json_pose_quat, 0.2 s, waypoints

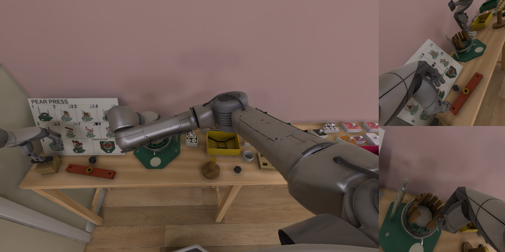R 641 18 1023, 5 -6 -100, 72 -69 7, 0, tips 17 39 134, 17 60 135, 7 48 68, -12 47 60. L 607 402 1057, 0 0 -100, -72 70 0, 48, tips 13 -18 134, 24 -83 136, 6 -83 135, -11 -84 131. Base. Head -15 48. Camera 133 -17 1599, 64 -18 -75, -26 -97 0
{"right": {"position": [0.641, 0.018, 1.023], "rotation": [0.037, 0.920, 0.390, 0.009], "gripper": 0.000, "thumb": [0.017, 0.039, 0.134], "index": [0.017, 0.060, 0.135], "middle": [0.007, 0.048, 0.068], "ring": [-0.012, 0.047, 0.060]}, "left": {"position": [0.607, 0.402, 1.057], "rotation": [0.002, 0.390, -0.921, 0.000], "gripper": 0.048, "thumb": [0.013, -0.018, 0.134], "index": [0.024, -0.083, 0.136], "middle": [0.006, -0.083, 0.135], "ring": [-0.011, -0.084, 0.131]}, "base": [0.000, 0.000, 0.000], "head": [-0.263, 0.839]}

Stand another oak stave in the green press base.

{"right": {"position": [0.653, 0.045, 1.018], "rotation": [0.036, 0.920, 0.389, 0.014], "thumb": [0.020, 0.072, 0.119], "index": [0.024, 0.027, 0.117]}, "head": [-0.260, 0.838]}
